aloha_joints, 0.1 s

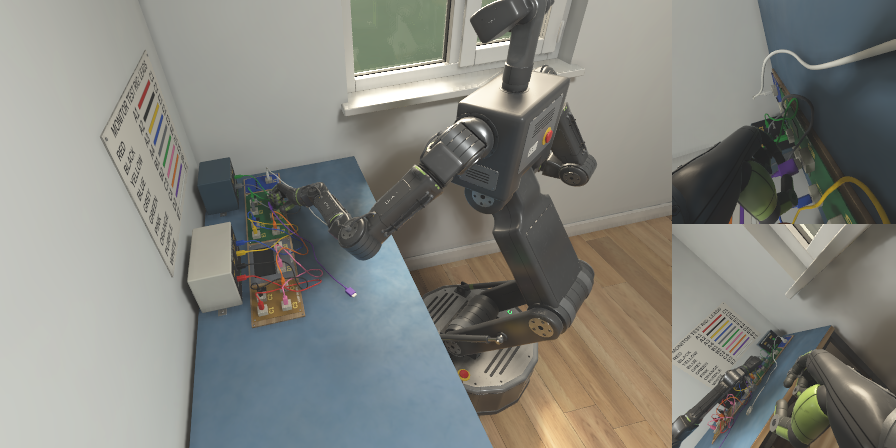R joints -35 13 6 131 93 -50 9, 278 -83 130, 0 100 -9, 100 0 -1, 9, tips 18 30 106, 18 64 108, 7 44 74, -10 40 66, -21 39 60. L joints 29 49 -44 88 -13 -41 6, 609 414 53, 52 73 -45, -82 57 -3, 7, tips 19 -32 107, 18 -62 109, 6 -45 62, -10 -43 56, -22 -42 51. Torso joints 426. Base. Camera -362 1008 898, 56 -52 -65, -73 -68 -9
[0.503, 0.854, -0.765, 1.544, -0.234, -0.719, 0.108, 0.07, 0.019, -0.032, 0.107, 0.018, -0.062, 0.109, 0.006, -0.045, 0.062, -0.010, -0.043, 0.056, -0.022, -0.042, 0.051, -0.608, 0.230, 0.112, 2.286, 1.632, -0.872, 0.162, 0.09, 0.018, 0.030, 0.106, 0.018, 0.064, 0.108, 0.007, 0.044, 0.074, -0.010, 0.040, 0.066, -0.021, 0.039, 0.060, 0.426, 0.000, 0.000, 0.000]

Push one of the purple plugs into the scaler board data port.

[0.498, 0.847, -0.764, 1.538, -0.245, -0.716, 0.113, 0.00, 0.021, -0.055, 0.092, 0.023, -0.038, 0.092, 0.006, -0.045, 0.062, -0.011, -0.043, 0.056, -0.022, -0.042, 0.051, -0.608, 0.230, 0.112, 2.286, 1.632, -0.872, 0.162, 0.09, 0.018, 0.030, 0.106, 0.018, 0.064, 0.108, 0.007, 0.044, 0.075, -0.010, 0.040, 0.066, -0.021, 0.039, 0.059, 0.426, 0.000, 0.000, 0.000]
